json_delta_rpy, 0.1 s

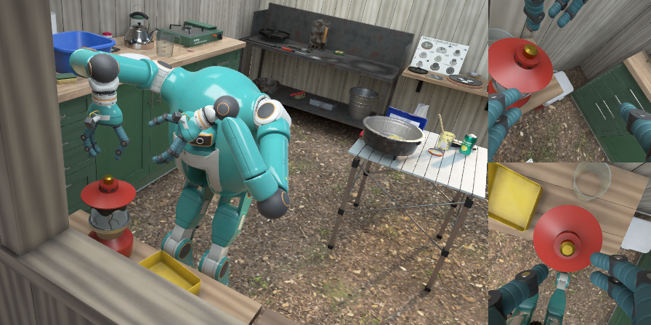R 527 -28 345, 0 0 -100, 32 -95 0, 45, tips 0 -32 145, 12 30 146, -12 30 146. L 391 30 351, 35 -74 -57, -54 -66 52, 108, tips 0 63 146, 12 -62 147, -12 -62 147. Base. Camera 1249 728 912, -79 -38 -48, -49 86 13

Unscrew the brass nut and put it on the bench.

{"left": {"position": {"x": 1.6, "y": 0.7, "z": -6.6}, "rotation": {"roll": 0.1, "pitch": -1.1, "yaw": 0.0}}}
